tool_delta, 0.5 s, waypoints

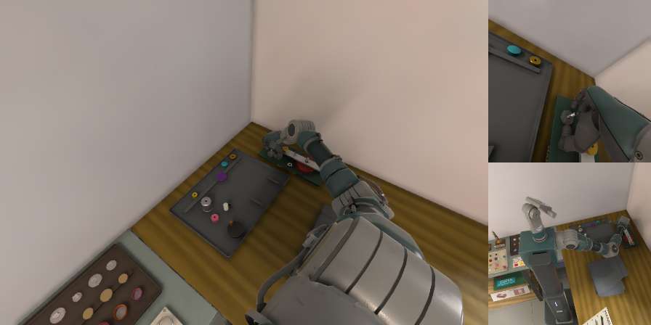R 114 663 642, 0 100 2, -58 -1 82, 21, tips 16 21 107, 17 72 108, 6 44 74, -10 40 66, -22 40 59. Base. Head -46 48. Camera 683, 0 75 67, 100 0 0

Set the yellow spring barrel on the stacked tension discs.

R501500404t500500500i500500500m500500500r500500500l500500500 B500500500
